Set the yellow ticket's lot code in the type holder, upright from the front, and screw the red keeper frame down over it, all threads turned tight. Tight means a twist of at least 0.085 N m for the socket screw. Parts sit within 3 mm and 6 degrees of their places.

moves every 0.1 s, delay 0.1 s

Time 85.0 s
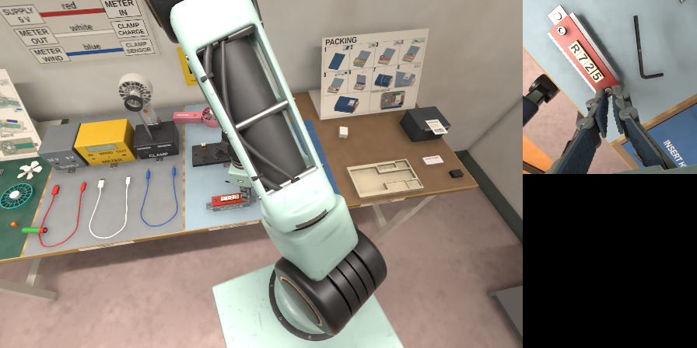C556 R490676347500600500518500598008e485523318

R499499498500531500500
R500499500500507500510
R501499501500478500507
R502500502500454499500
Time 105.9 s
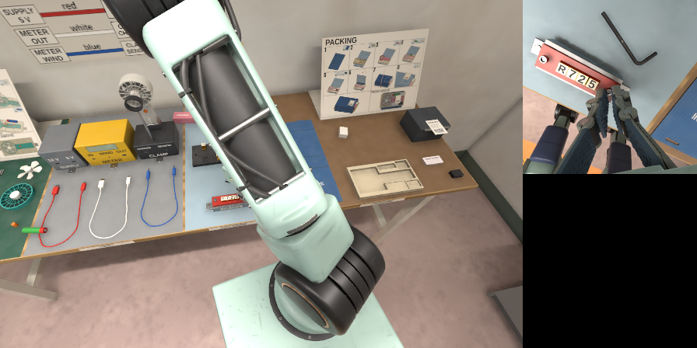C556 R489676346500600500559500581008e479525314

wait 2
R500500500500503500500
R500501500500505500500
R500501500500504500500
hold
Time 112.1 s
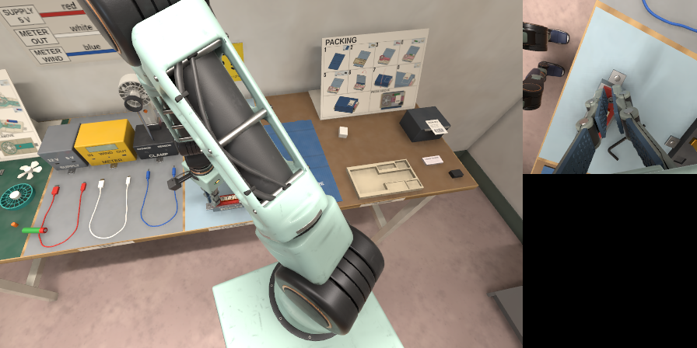C556 R464676342500600500429500570009e475524311

R498500503500557500500
R498500503500557500500
R499500504500557500500
R500500504500557500500
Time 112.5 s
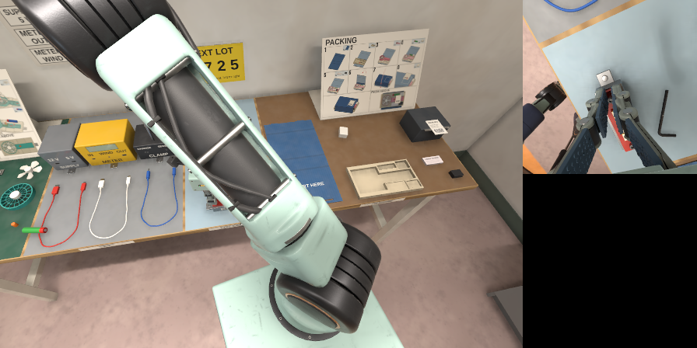C556 R463676343499600499508501600008e469527305

R500500503500552500500
R500500502500533500500
hold
R499500500501501500500
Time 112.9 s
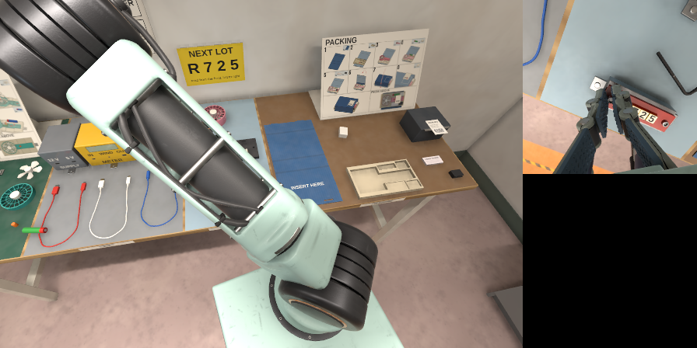C556 R463676344499600500563501577008e462530300

hold
R499500500500500500500
hold
hold
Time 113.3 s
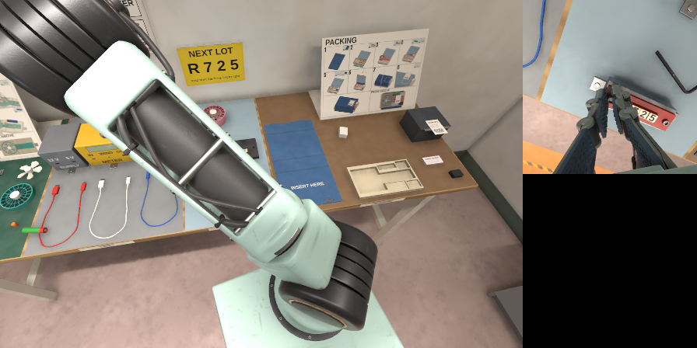C556 R463676344500600500564500577008e462530300

R499500499500475500510
R498500498500451500507
R499500497500443500500
R500500496501444500500
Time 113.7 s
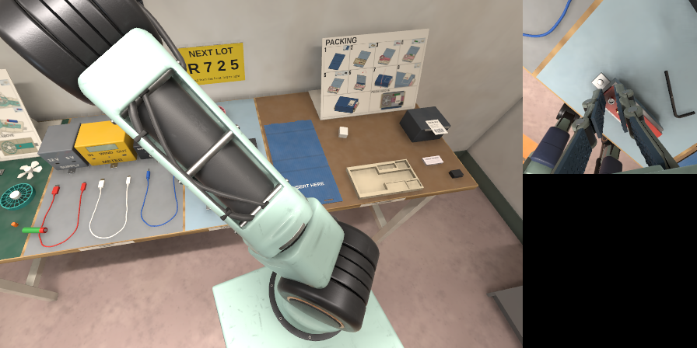C556 R463676343500600500523500597015e465528302

R500499496501443500500
R502499497500444500500
R502500498500445500500
R502500498500448500500
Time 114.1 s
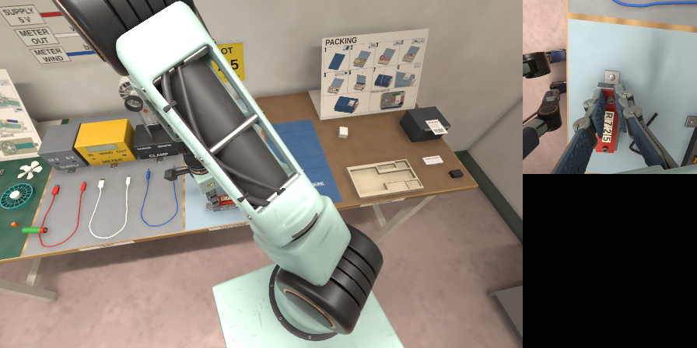C556 R463676342499600500441499580015e473525308

R501500498500468500500
R500500500500493500485
R499500501500523500500
R498500502499546500500
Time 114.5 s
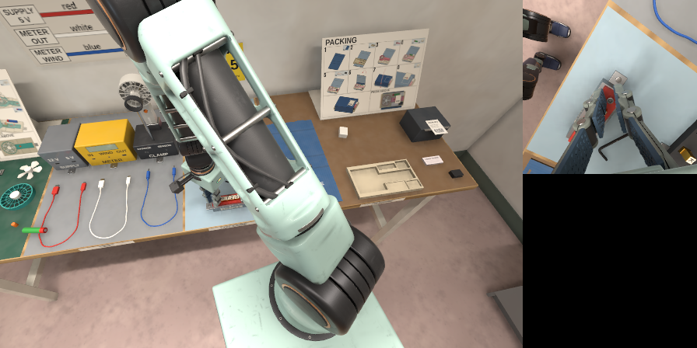C556 R464676342499600500418499557012e477524311

R497500503499555500500
R498500503500556500500
R499500503500556500500
R500500503500556500500
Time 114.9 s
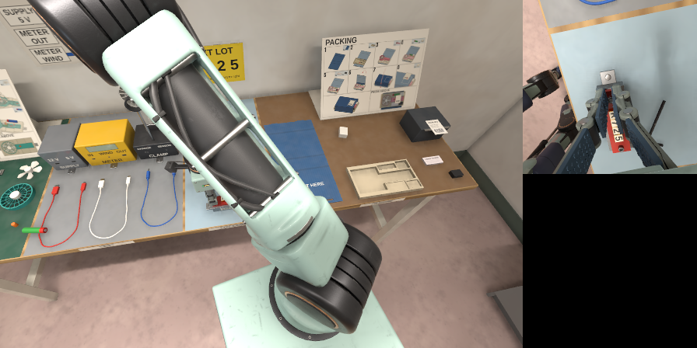C556 R463676343500600499486501599009e470526306

R501500503500557500500
R501500503500552500500
R501500502500533500500
R500500500501506500510
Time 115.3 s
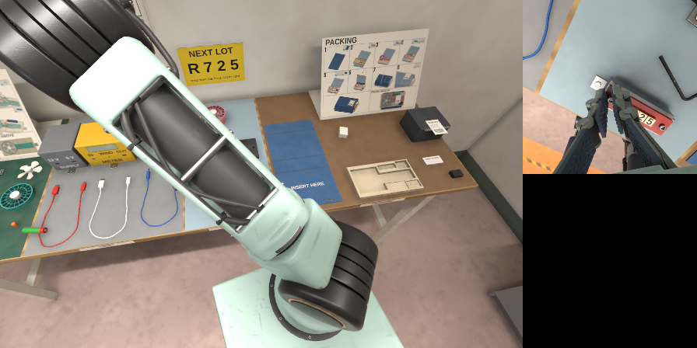C556 R464676344499600499561501580009e463530301

R499500499501477500506
R499500498500455499500
R499500497500446499500
R499500496501443500500
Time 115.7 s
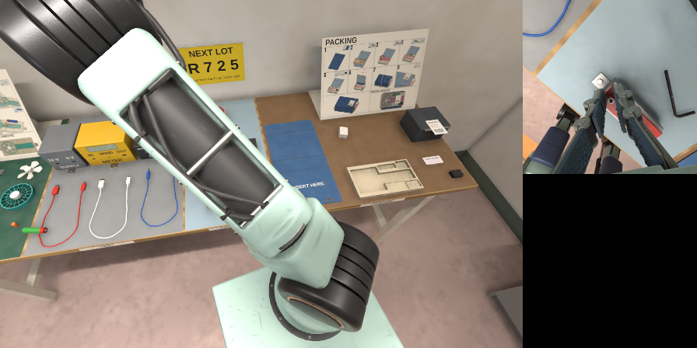C556 R463676343500600500522500597015e465528302

R501499497501444500500
R502499497500445500500
R501500497500445500500
R502500498500448500500
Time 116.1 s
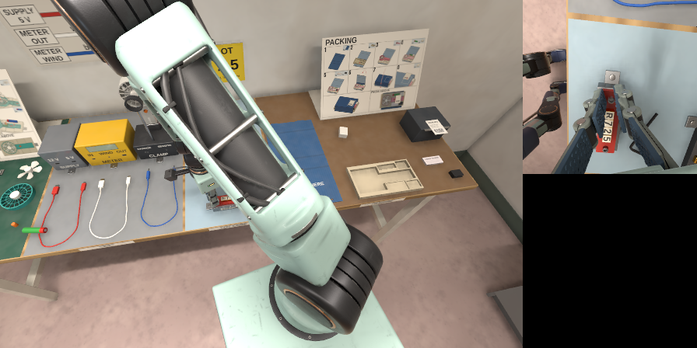C556 R463676342499600500441500581015e472525308

R501500499500467500500
R500500500500494500485
R499500500500523500500
R498500502499545500500
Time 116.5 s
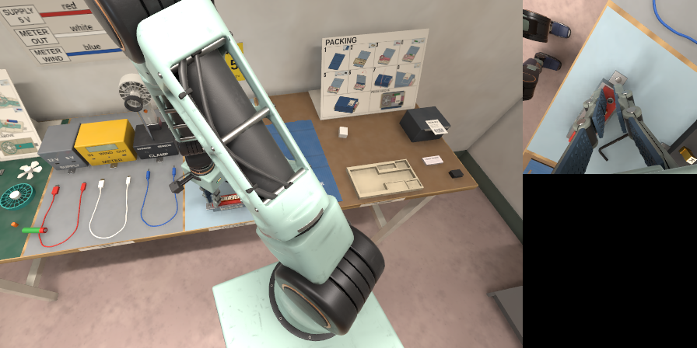C556 R464676341499600500418499557012e476524311

R497500503499555500500
R498500503500557500500
R499500503500557500500
R500500503500556500500
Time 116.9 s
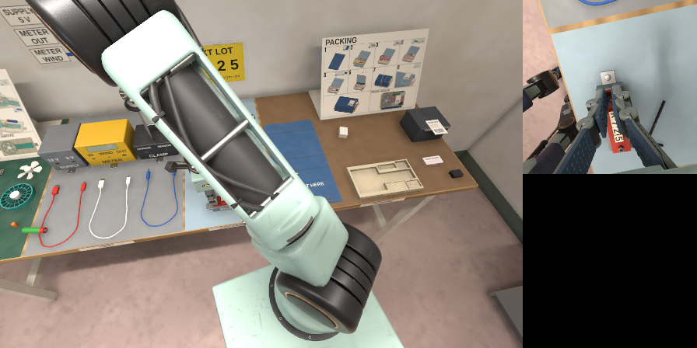C556 R463676343499600499487500599008e470526306

R501500503500555500500
R501500503500552500500
R501500502500531500500
R500500501500511500500
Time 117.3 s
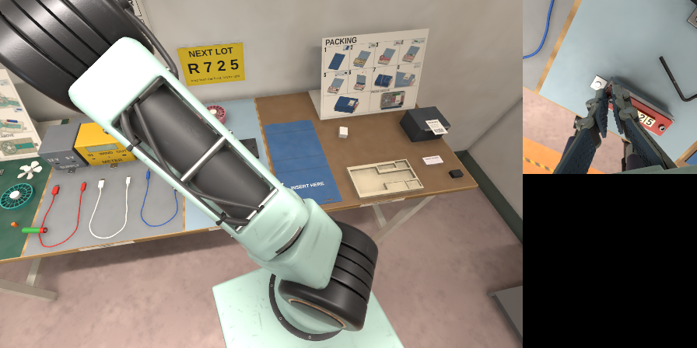C556 R463676344499600500560501580008e463530301

R500500500
hold
R500500500500496500510
R499500499501476500507
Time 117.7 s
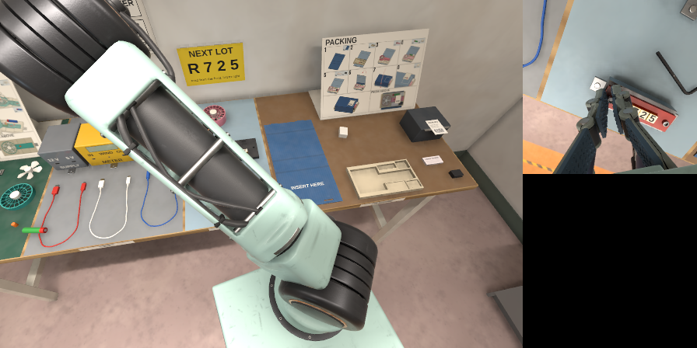C556 R463676344499600500563501578008e462530300

R499500497501455500500
R499500497501445499500
R500500497500444499500
R500500496500444500500
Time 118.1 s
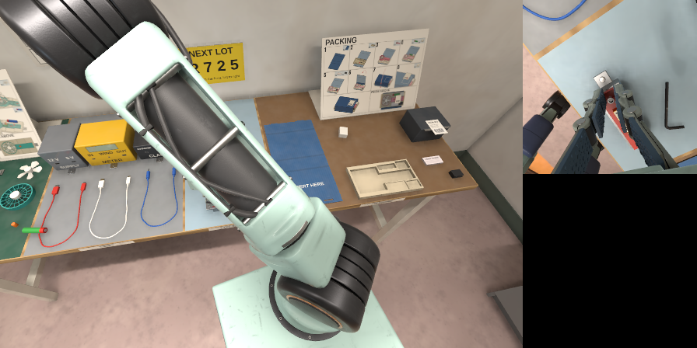C556 R463676343500600500501500600015e466528303

R501500497500443500500
R502499498500443500500
R501499498501448500500
R501500498500467500500
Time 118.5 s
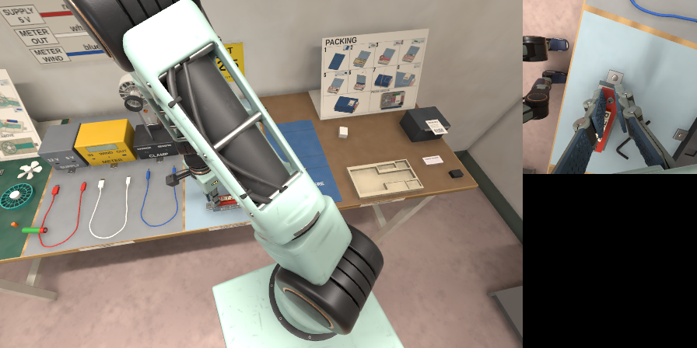C556 R464676342500600500433500574015e474525309

R500500500500494500485
R499500501499523500500
R499500501499545500500
R498500503500555500500
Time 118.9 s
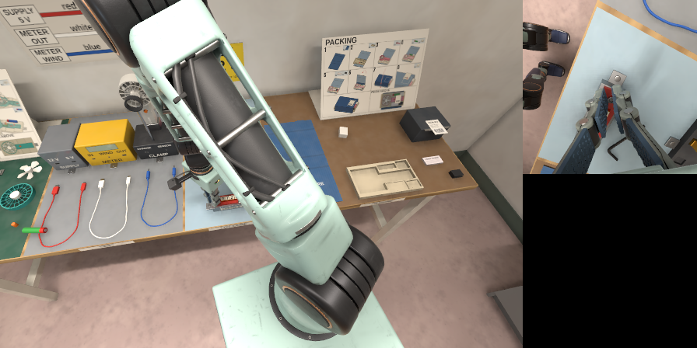C556 R464676342500600499429500571009e475524310

R498500503500557500500
R499500504500558500500
R500500503500555500500
R501500503500555500500
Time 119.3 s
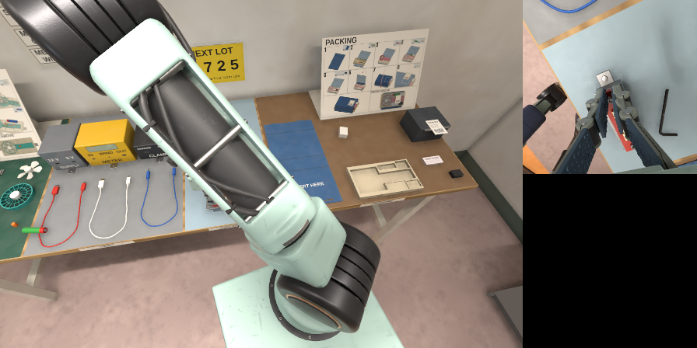C556 R463676343500600499508501600009e467527304

R502500503500552500500
R501500502500531500500
R500500500501507500510
R499500499501478500506
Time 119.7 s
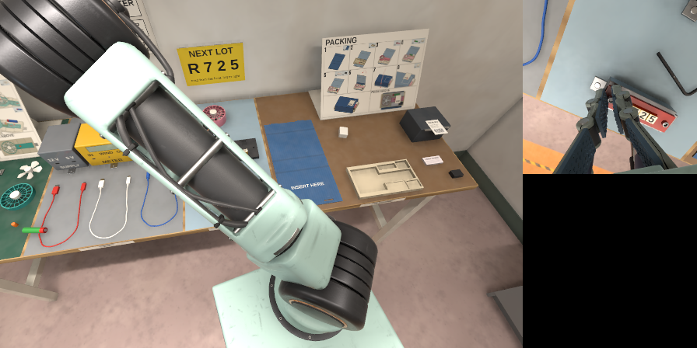C556 R463676344499600500563501578009e462530300

R499500497500455499500
R499500497500444499500
R500500497500443500500
R501500497501443500500
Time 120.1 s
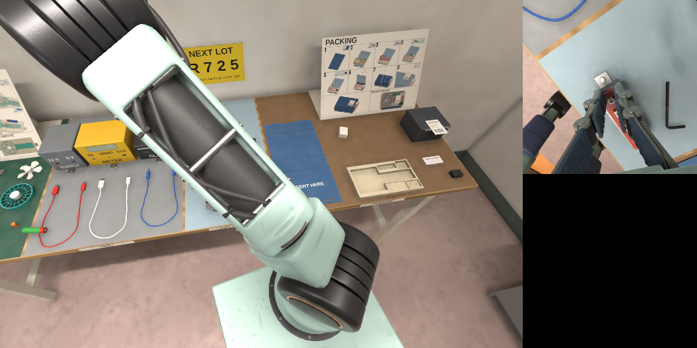C556 R463676343500600500512500599015e466528303

R501500497501443500500
R501499497500444500500
R502499498500449500500
R502500499500468500500
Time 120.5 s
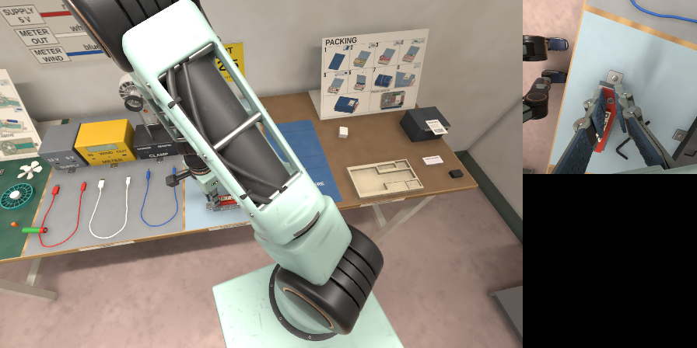C556 R464676342499600500425500566015e474525309

R500500500500493500485
R498500500499522500500
R498500501499545500500
R497500503500555500500
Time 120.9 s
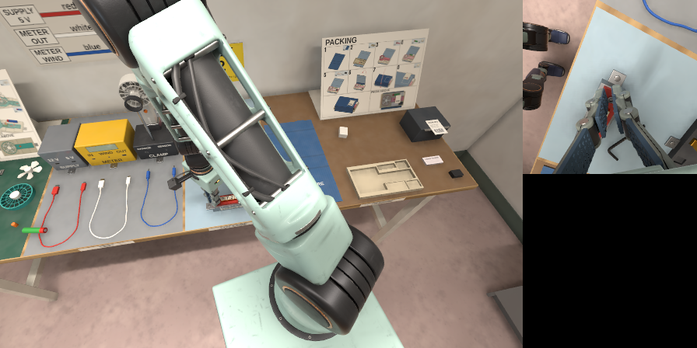C556 R464676342500600500429500570009e475525310

R498500503500558500500
R499500503500557501500
R500500503500556501500
R500500503500556500500
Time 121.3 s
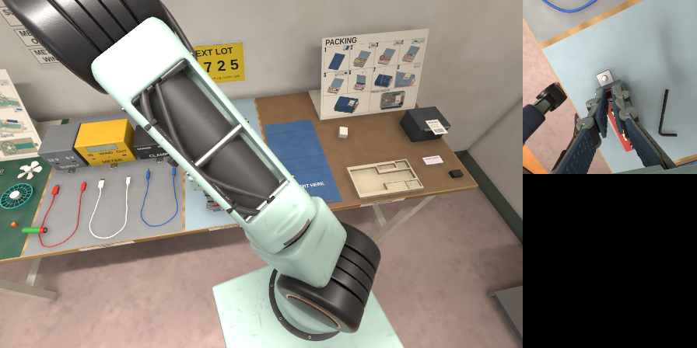C556 R463676343499600499497501600008e468527305

R501500503500552499500
R501500502500531500500
R500500501500510500500
hold
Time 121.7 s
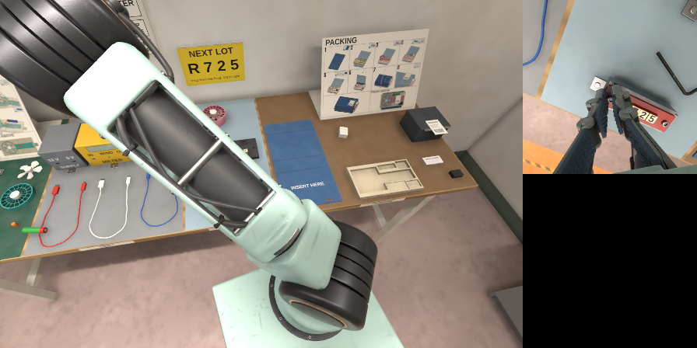C556 R464676344499600500563501577008e462530300

hold
R499500499501476500510
R498501497501452500507
R499501497500444500500
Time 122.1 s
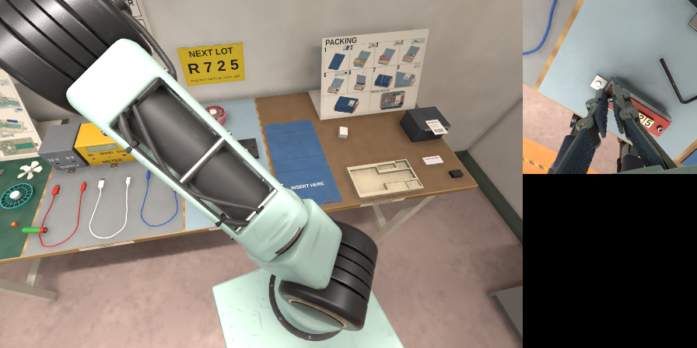C556 R463676344500600500543500590012e462530300

R500501496500443500500
R500500497500444500500
R501499497500443500500
R501500497501443500500
